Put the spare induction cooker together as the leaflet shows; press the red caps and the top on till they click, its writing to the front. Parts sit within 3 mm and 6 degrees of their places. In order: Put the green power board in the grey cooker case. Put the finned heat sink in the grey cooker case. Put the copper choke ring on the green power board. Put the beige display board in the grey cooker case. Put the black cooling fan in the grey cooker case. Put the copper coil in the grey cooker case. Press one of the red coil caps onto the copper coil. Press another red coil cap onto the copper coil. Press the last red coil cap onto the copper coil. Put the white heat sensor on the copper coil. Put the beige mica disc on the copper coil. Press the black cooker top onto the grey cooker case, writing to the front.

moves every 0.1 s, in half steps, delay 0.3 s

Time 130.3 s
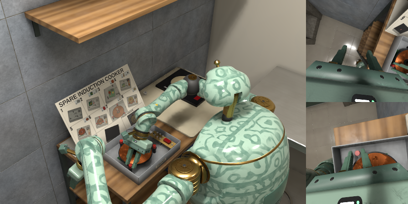C538 R479758477471588462420499560024e545705550 L436732436469593521554499584059e479705362

hold
R502498500
R502496500
hold
hold
R502496500500500500510
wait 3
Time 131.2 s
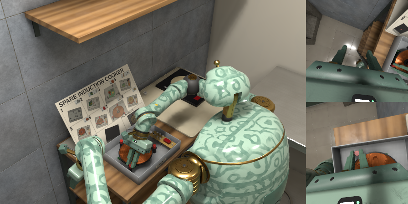C538 R479758477471588462420499560014e545705550 L436732436469593521554499584059e479705362

hold
hold
R500498500500500500476
hold
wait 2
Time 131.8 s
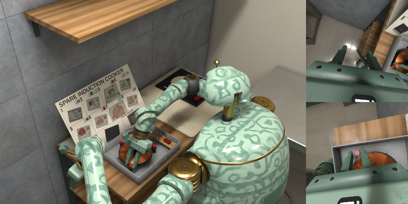C538 R479758477471588462420499560024e545705550 L436732436469593521554499584059e479705362

R502498498
R502494498
R502492498
hold
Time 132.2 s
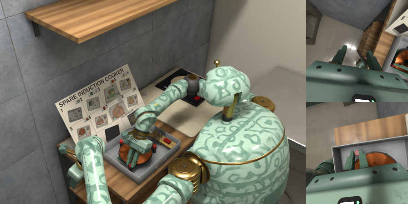C538 R479758477471588462420499560014e545705550 L436732436469593521554499584059e479705362

hold
hold
R500498498
R500500498500500502510
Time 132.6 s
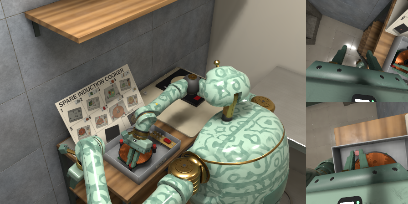C538 R479757477471588463420499560014e545704549 L436732436469593521554499584059e479705362

hold
hold
hold
R502500502
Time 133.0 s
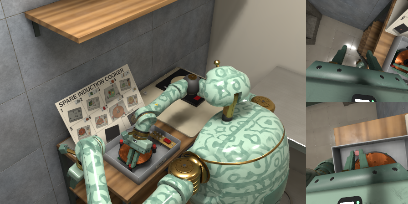C538 R479757477471588463420499560024e545705549 L436732436469593521554500584059e479705362

hold
hold
hold
R500480500
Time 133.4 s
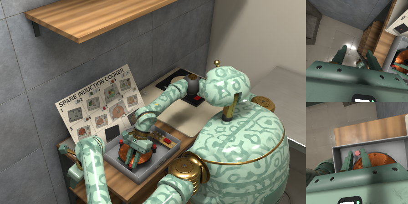C538 R479757477471588463420499560024e545704549 L436732436469593521554499584059e479705362

R502460504500502498500
R506450526500508496500
R512452553502518494503
R519472581503526490500
R524490598505532488500
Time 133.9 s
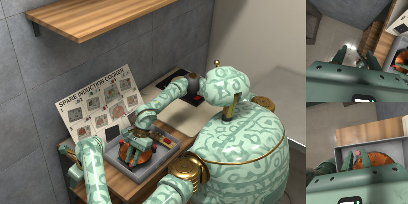C538 R479753477471588463420499560024e546702550 L436732436469593521554499584059e479705362

R525500606505536488500
R525500606505536490504
R525500606505536492500
R525500606503536492500
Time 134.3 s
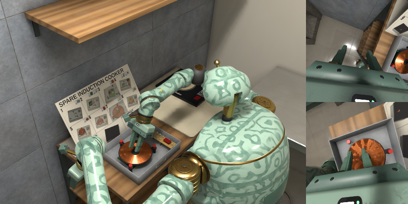C538 R483747493470591470433503574027e553696558 L436732436469593521554499584059e479705362

R525502606503536492500
R525502606505536492503
R525500606505538494500
R525498606506538496500
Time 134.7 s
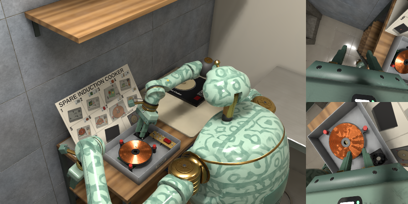C538 R488747516469593480456504589031e564693569 L436732436469593521554499584059e479705362

R525498606506538498500
R525500606504538498504
R525500606504536500500
R525498606504536500500
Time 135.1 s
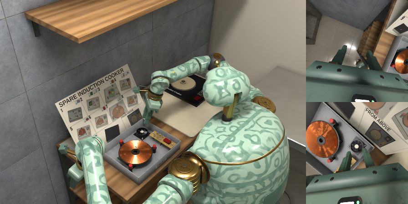C538 R493747540469595492482503598034e575692576 L436732436469593521554499584059e479705362

R525498606506538500500
R523498607506538502500
R511500605504538504500
R497500607504536506503
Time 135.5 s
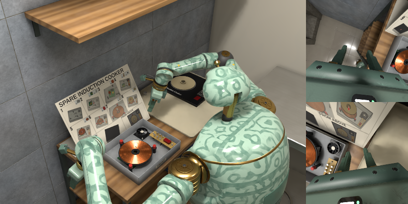C538 R499747563469595502510501599038e586691581 L436732436469593521554499584059e479705362

R481506608504536506500
R468512605504534506500
R462520601504534506500
R461526593505532508500
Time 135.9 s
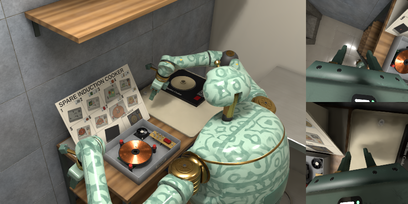C538 R501746586469594514538499593040e591693583 L436732436469593521554499584059e479705362

R470524573505524508500
R478516550504516506500
R488506525502508504500
hold
